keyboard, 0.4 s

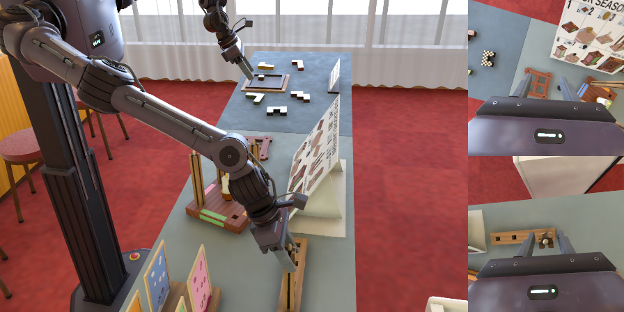R 85 703 677, 41 91 -9, -22 0 -98, 45. L 22 560 1410, 50 87 -2, -3 0 -100, 58. Base. Camera 1694, -3 54 84, 100 6 0

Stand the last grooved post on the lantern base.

R> d2 f5
